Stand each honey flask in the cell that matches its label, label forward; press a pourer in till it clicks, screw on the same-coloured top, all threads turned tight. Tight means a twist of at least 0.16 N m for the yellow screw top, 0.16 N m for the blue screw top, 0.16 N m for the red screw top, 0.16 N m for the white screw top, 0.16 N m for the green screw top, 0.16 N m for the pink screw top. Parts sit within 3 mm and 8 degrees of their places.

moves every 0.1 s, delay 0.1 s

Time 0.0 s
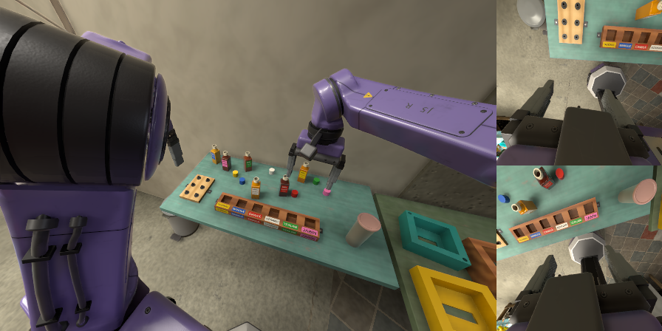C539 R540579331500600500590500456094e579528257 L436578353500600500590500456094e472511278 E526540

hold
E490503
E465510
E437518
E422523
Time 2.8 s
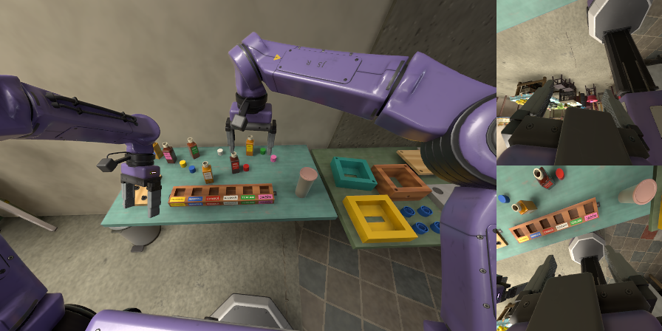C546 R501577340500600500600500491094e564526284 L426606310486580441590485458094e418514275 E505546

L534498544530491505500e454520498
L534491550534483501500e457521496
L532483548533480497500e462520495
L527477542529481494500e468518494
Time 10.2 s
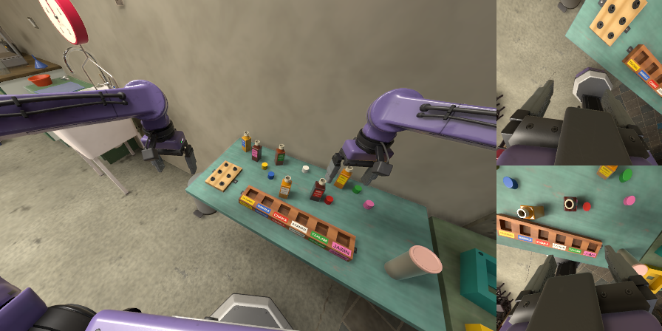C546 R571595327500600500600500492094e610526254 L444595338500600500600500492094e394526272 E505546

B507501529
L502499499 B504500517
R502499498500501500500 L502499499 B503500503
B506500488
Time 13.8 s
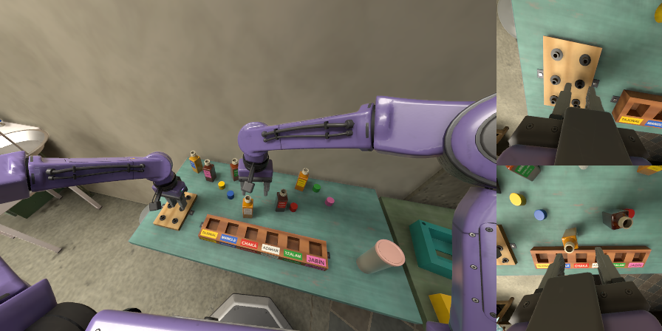C546 R501616330501600499600499496060e561526284 L433641334500600500597500477031e384545279 E505546

R492512501
L501500500
hold
hold
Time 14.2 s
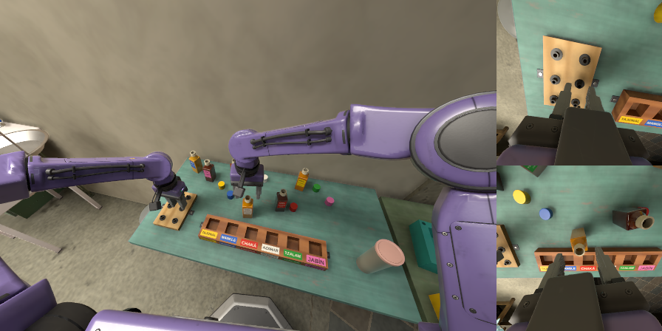C546 R499619331500600500600500495060e559527286 L433641334500600500597500477031e384545279 E505546

hold
R500509501 L501506500
R500519501 L501512500
R501531500 L500515500
R500537500500499501500e496516512 L500514500
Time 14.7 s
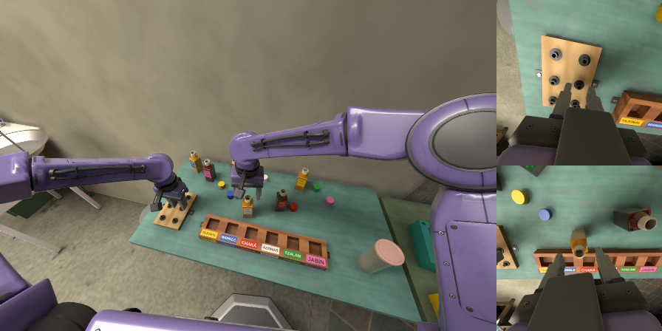C546 R499624331500600500600500495060e558529287 L433644334500600500597500477031e385546281 E505546

R500534500e497516511 L500509500
R500526500e497513509
R501515500e497506504 L500500500
Re498502502
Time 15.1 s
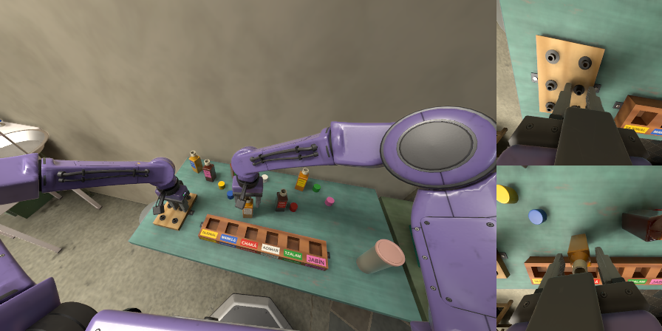C546 R499634331500600500600500496060e557534290 L433647334500600500597500477031e385547282 E505546

hold
hold
hold
R500499500500500500473
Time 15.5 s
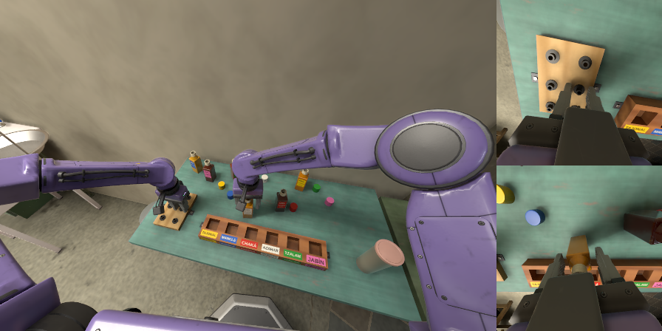C546 R499636331499600500600501496060e556535291 L433647334500600500597500477031e385547282 E505546

hold
hold
R500500500500500500492
R500498500
R500487499
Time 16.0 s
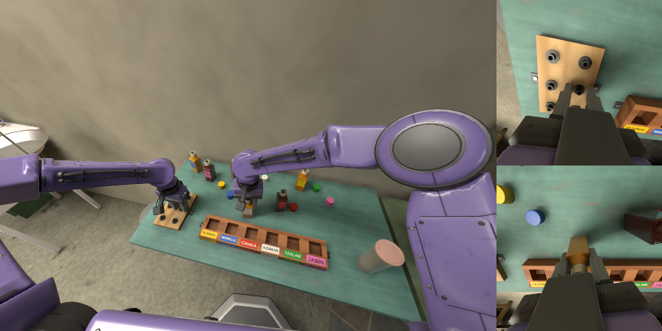C546 R499636331500600500600500496038e556534291 L433647334500600500597500477031e385547282 E505546

R501474498500501500500
R509462488500504500500e515476483
R519458475500508499500e524468474
R532463458500511499500e532463464
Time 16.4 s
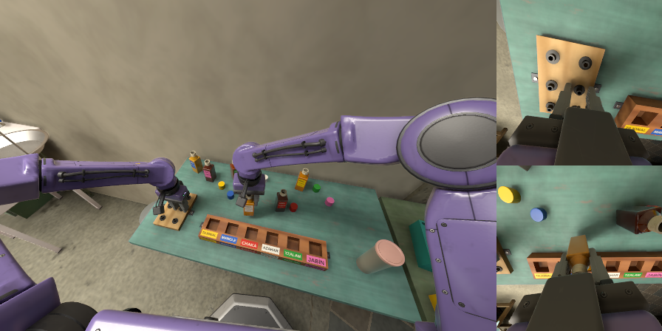C546 R501627328500600500600500493038e559530287 L433647334500600500597500477031e385547282 E505546

R541474447500513499500
R542486446500511500500
R537496453499508500500
R524507469
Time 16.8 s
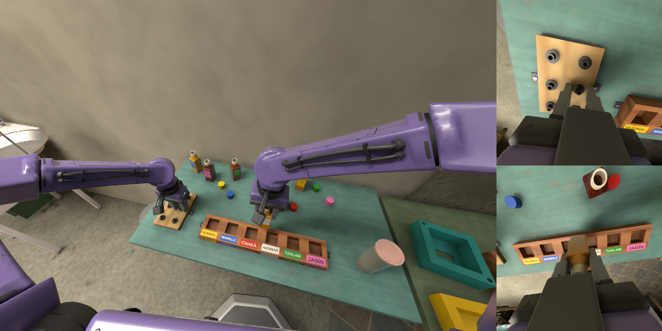C546 R516617309499600501598501478038e574514270 L433647334500600500597500477031e385547282 E505546

R512515484
R504513495e500503505
R501507499
hold
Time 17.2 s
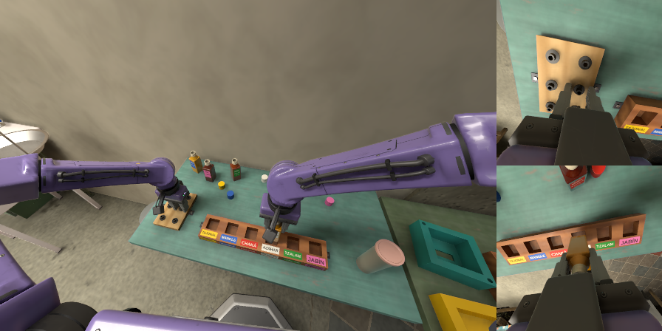C546 R520622304500600500597500477038e575514269 L433647334500600500597500477031e385547282 E505546

hold
hold
R500506500
R500513500
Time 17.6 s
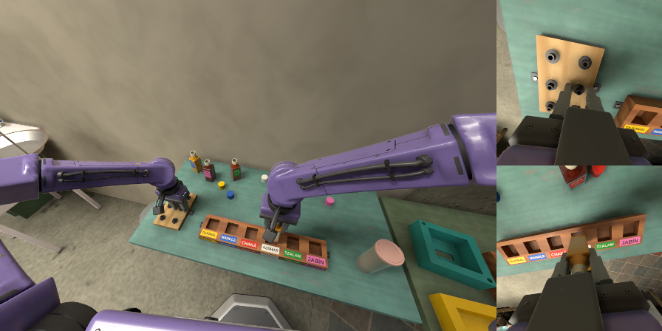C546 R519622304500600500597500477038e575514269 L433647334500600500597500477031e385547282 E505546

R501515499
R501512499
R500509500
R500509500
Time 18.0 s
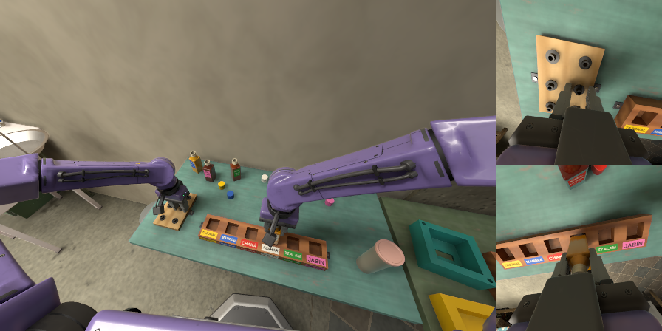C546 R520628304500600500597500477038e572516272 L433647334500600500597500477031e385547282 E505546

R500511500
R500514500
R500515500
R500512500
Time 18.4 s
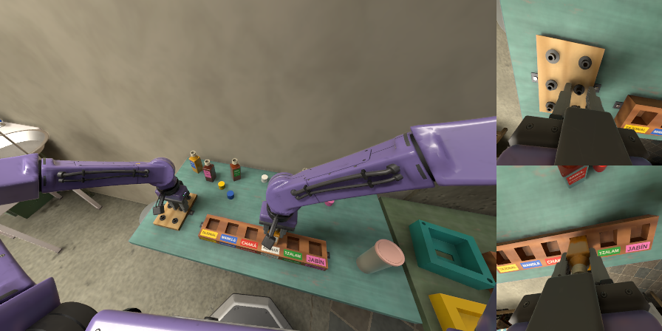C546 R520632304500600500597500477038e570517274 L433647334500600500597500477031e385547282 E505546

R500507499e499504505
hold
hold
hold
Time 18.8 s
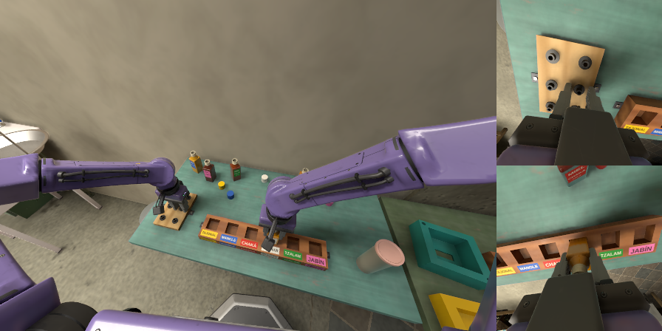C546 R519635304500600500597500477038e569518276 L433647334500600500597500477031e385547282 E505546

R500500500500500500522 L500500500500500500477
hold
hold
hold
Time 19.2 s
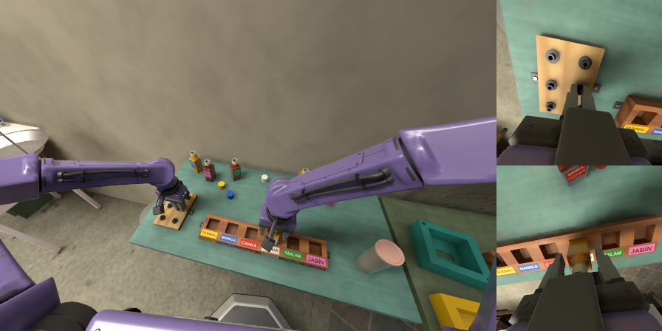C546 R519635304500600500597500477060e569518276 L433647334500600500597500477010e385547282 E505546

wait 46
R501498500 L500498500
R501489500 L500490500
R500479500 L502480499
R500471500 L509475497
R502469502 L519476493e504489497
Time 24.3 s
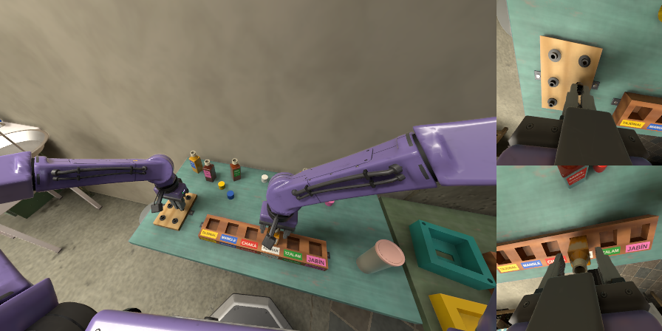C546 R520630304500600500597500477060e571517273 L434642334500600500597500477010e385545281 E505546

R508473513500501500500 L536477488
R515480527500502500500 L551476483
R524485542500504500500e518509506 L561476479e532473514
R530487552500506500500e518513511 L564477478e536475514
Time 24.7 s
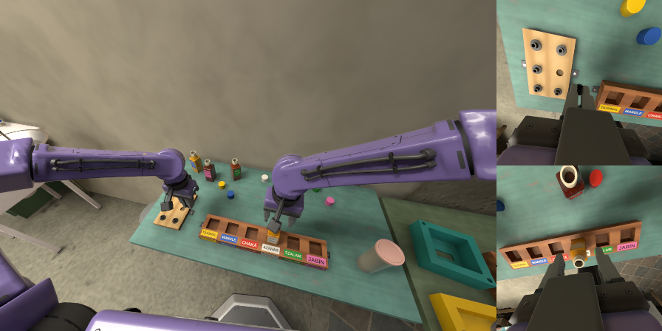C546 R523620311500600500597500475060e577515269 L448633329500600500597500477010e390539282 E505546

R535490556500507500500e515515513 L565478477e540476514
R536493556500507500500e511516515 L566477477e545476513
R538495556500507499500e509517517 L567477476e547478511
R539496558501507499500e506519519 L568477476e549480508
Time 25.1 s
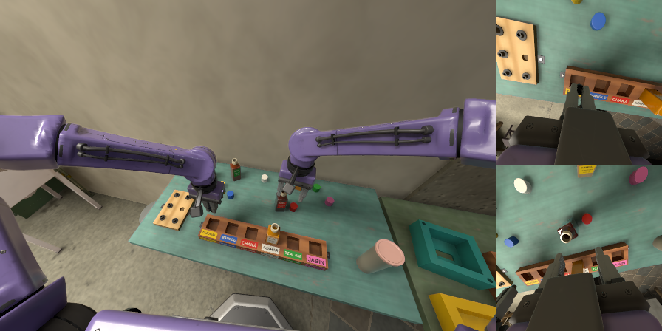C546 R538616334500600499594500466060e584522276 L475624319499600500597501477010e410527288 E505546

R539496559501506500500e504522520 L568478477e551483506
R539498558501505500500e502524522 L568478477e552486503
R536501553e499526523 L568478477e552489501
R530505545501502499500e497525521 L567480477e551493499
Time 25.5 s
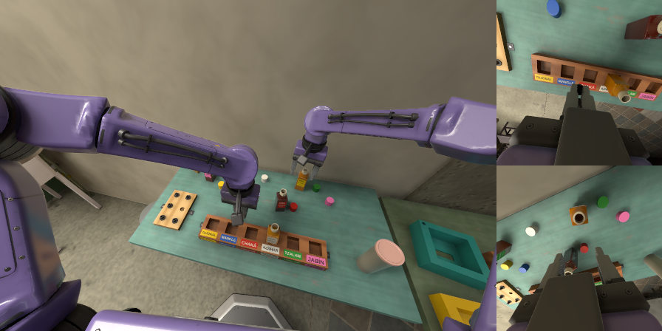C546 R550615353499600500592500460060e585529281 L497616312499600500597501477010e425522289 E505546

R519510530 L558487479e546497499
R510513516 L547494483e537500499
R502510506 L529503490
R500504502 L514510496
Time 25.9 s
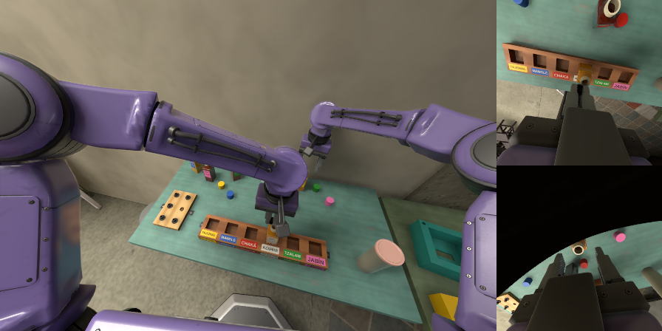C546 R558619363500600500591500459060e584537288 L517612304499600500597501477010e443520289 E505546

hold
L500505500
R499500500 L500501500
hold
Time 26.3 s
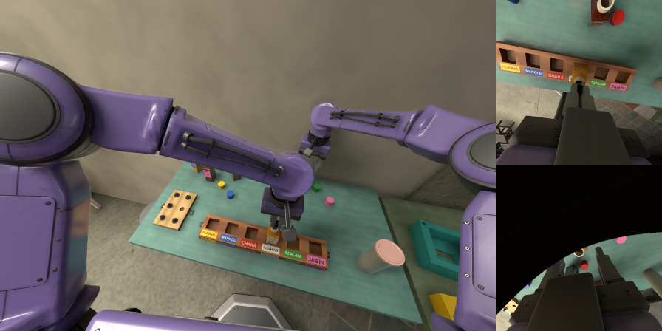C546 R558619364500600500591500459060e584537288 L520615304500600500597500477010e447521290 E505546

hold
R500509500 L500502500
R499520500 L499506500
R499532500 L499509500
R500537500500499500500 L500511500
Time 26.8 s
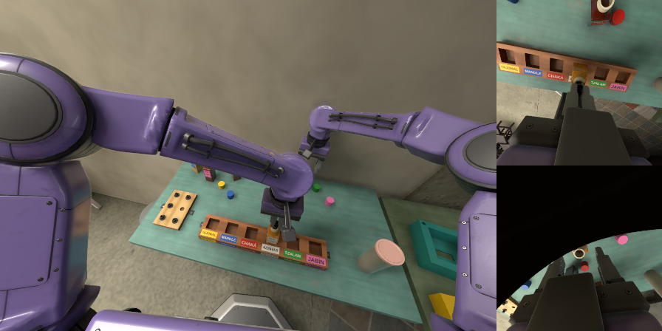C546 R557622364500600500591500459060e584538289 L520616304500600500597500477010e447521290 E505546

R500534500 L500512500
R500526500 L500512500
R500515500 L499511499
L499511499
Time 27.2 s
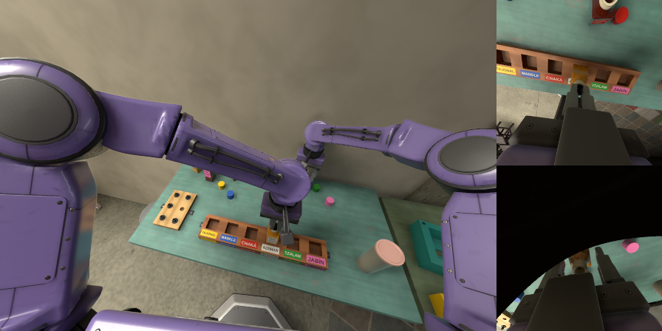C546 R557635364500600500591500460060e583543292 L520620304500600500597500477010e448522291 E505546

hold
hold
L500504499
L500500499
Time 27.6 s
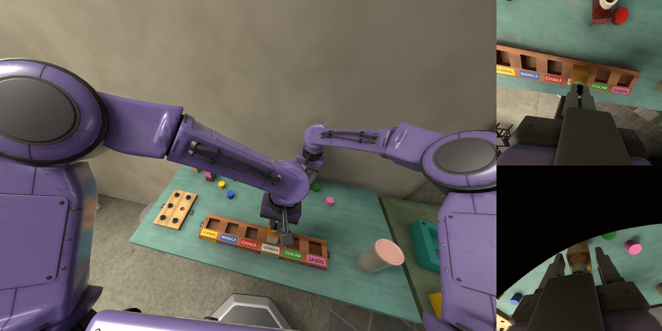C546 R557636364500600500591500460060e583544293 L520620304500600501597500477010e449522291 E505546

L500499499
hold
hold
L500499500
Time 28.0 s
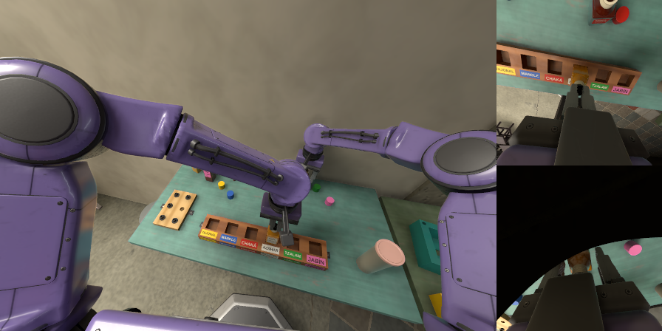C546 R557636364500600500591500460060e583544293 L519620304500600500597500477010e449522290 E505546

hold
hold
L500502500e498502503
L500505500
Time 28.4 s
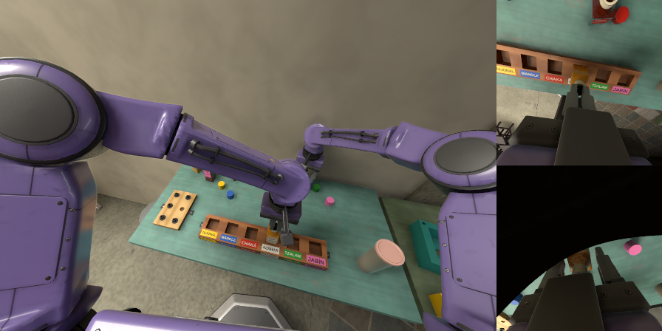C546 R557636364500600500591500460060e583544293 L520620304500600500597500477010e449522290 E505546

L500511500
L500518500
L500519500
L500517500
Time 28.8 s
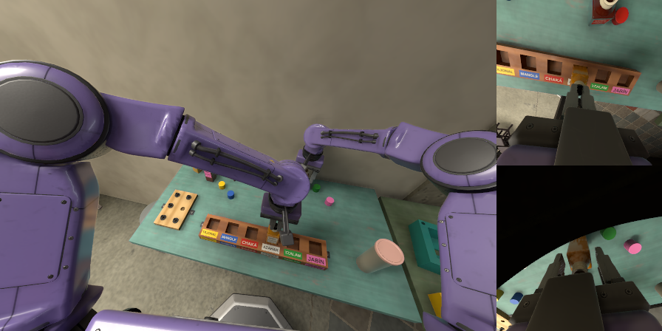C545 R558636364500600501591500460060e583544294 L520621305501600501597500477010e449523292 E505546

L500508499
L500500499
L500498499
hold
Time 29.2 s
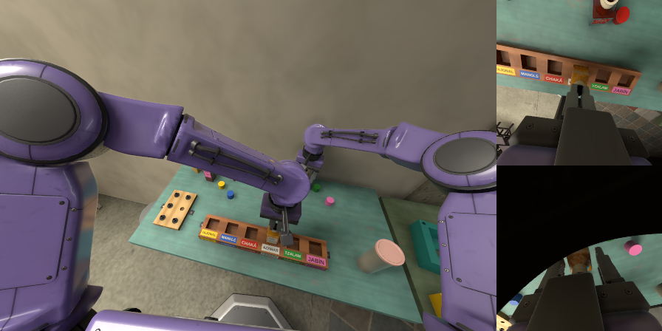C546 R557636364500600500591500460060e582544292 L519620304500600500597500477010e448522290 E505546

hold
hold
hold
R500500500500500500473 L500499500500500500540
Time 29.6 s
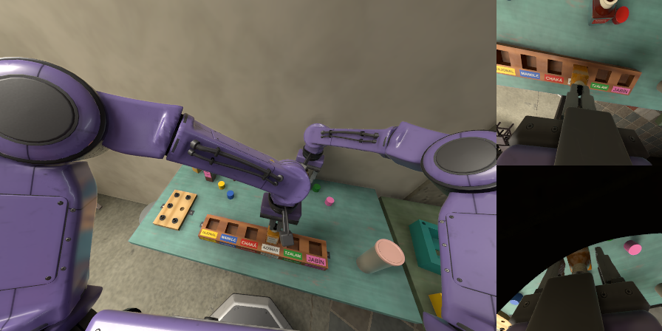C546 R557636364500600500591500460060e583544293 L520620304500600500597500477010e449522290 E505546

R500500499 L500499500500500500540
L500499500500500500532
hold
L499498500
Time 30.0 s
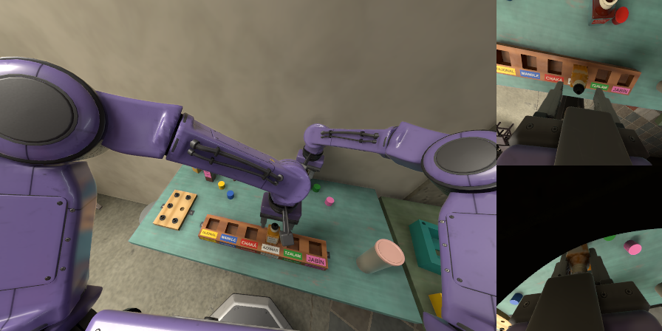C546 R557636364500600500591500460038e583544293 L520620304500600500597500477060e449522290 E505546

R500500500500500500492 L497490503500501500500e491500502
Re504503500 L494482505500502500500
Re512509500 L495484505
Re519516500
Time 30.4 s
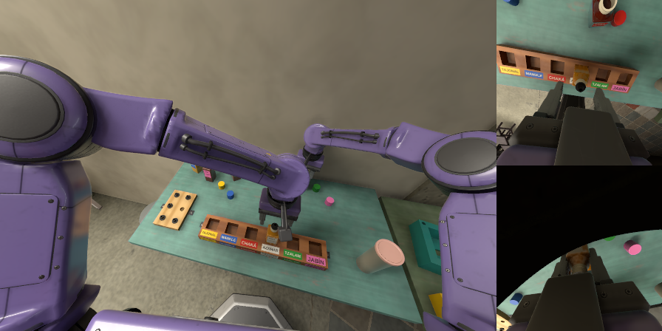C546 R557636364500600500592500460038e585545293 L518615305500600500597500476060e445522291 E505546

Re521520500
Re520522500 L500500500500500500500
R500500500e519524500 L500500500
Re517525500 L499500500
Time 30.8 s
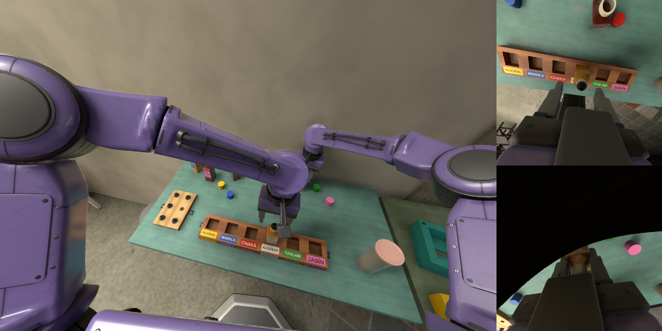C546 R557636364500600500591500460038e590551292 L518615305500600500597500476060e444521291 E505546

R500494500 L490496510500501500500
R501484500 L475490526500503500500
R496477499 L461487542500506500500
R488477497 L453491549500507500500
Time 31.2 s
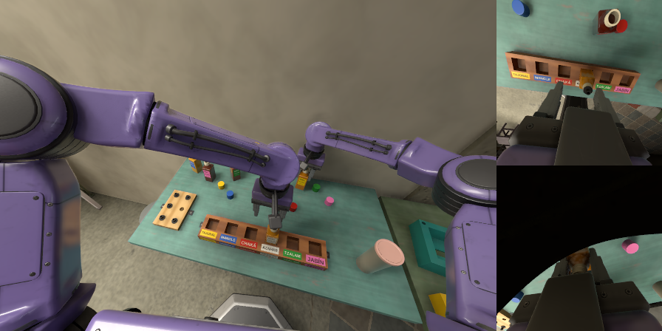C546 R557633364500600501591500460038e594556292 L512612311500600500596500473060e440522291 E505546

R475480493499499500500 L451496551500508500500e460516510
R460481489499498500500 L452499550500508500500e462519510
R446483485500496500500e479488506 L452501551500509500500e466520509
R437483482500496500500e474488507 L450502551500509501500e470520508
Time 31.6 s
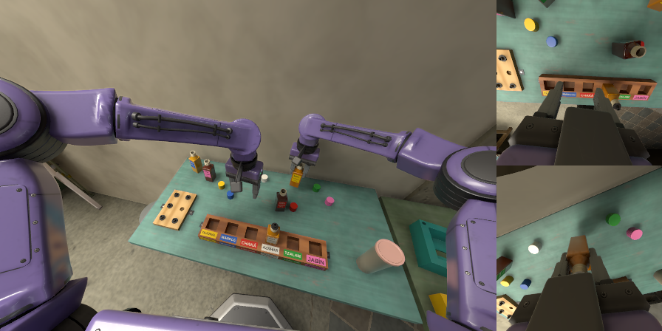C546 R544625360500600500592500462038e589550292 L492611333501600500592499462060e422528295 E505546

R433484480500495500500e470488507 L450503552501509501500
R434486478500495500500e468488506 L450503552501509500500
R436489473500495501500e470489504 L450503552501509500500
R439492467500495501500e471489502 L450502552500508500500
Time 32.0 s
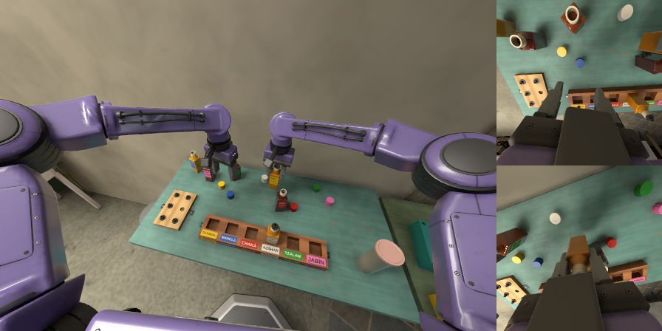C546 R519620352501600500595500468038e578545295 L473612352501600500587499451060e413537298 E505546

R440493463500495501500e470488501 L450502552501507501500
R441495460500495500500e468489500 L450503552501507501500
R441495460500496500500e465490499 L451504553501505501500
R442496460500496500500e463493498 L451505553501503500500
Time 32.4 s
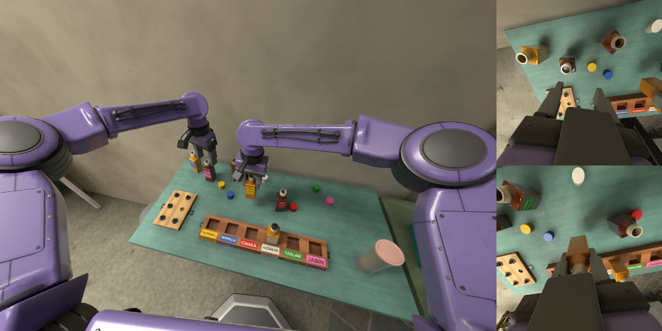C546 R499618339500600501596500473038e569542295 L457613370500600499583499444060e410543300 E505546

R442497460e461494497 L454506549
R443498460500498501500e459496495 L459508543
R447501463e462502497 L471510532
R456504469e467506498 L484513520
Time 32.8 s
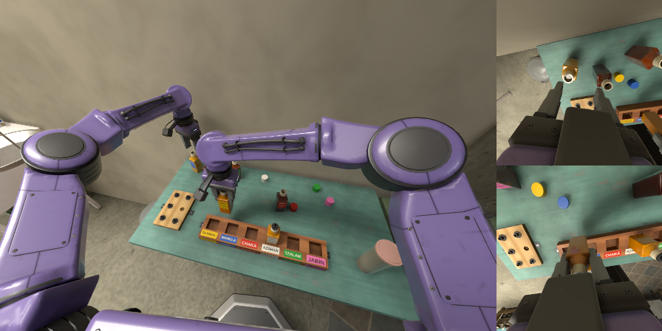C546 R478617324500600500597500476038e554539294 L440616387501600499582499443060e415553306 E505546

R470509479 L494511510
R485513489
R495512496
hold
